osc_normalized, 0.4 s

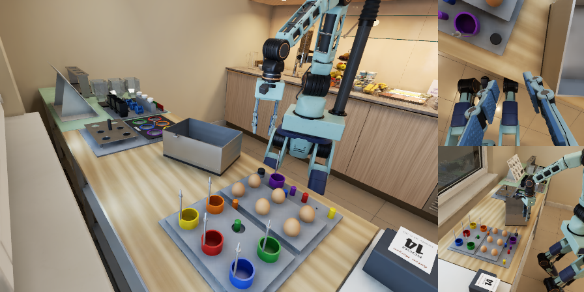R 380 -142 176, -1 -1 -100, 24 -97 0, 44. Base. Camera 1186 17 491, -83 -34 -45, -41 91 7

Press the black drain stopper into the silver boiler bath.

[0.320, 0.157, -0.440, 0.009, -0.003, 0.253, 0.36, 0.000, 0.000, 0.000]
